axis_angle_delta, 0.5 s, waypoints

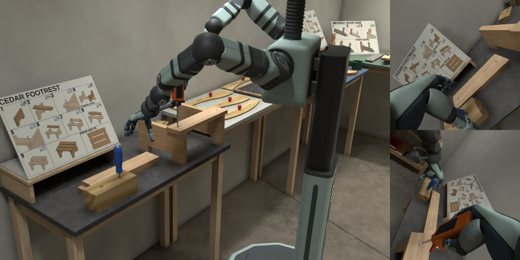R 461 104 337, 1 3 -100, 77 64 2, 36, tips 8 15 104, 18 62 105, 4 64 105, -11 66 102. L 494 343 218, 1 0 -100, -99 17 -1, 81, tips 12 11 103, 18 -89 104, 3 -89 105, -11 -90 102. Base. Camera -244 1576 832, 36 -85 -38, -92 -40 2

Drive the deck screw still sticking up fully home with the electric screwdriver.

right position: -0.1 -0.2 -1.5; rotation: -0.76 0.65 0.04 0.3; gripper: 2.1; thumb: 0.4 3.8 -1.4; index: -0.1 -2.2 -0.7; middle: 0.0 -1.2 -0.3; ring: 0.0 -0.6 -0.1
left position: 0.0 0.0 0.0; thumb: 0.0 0.0 0.0; index: 0.0 0.0 0.0; middle: 0.0 0.0 0.0; ring: 0.0 0.0 0.0
base: 0.0 0.0 0.0
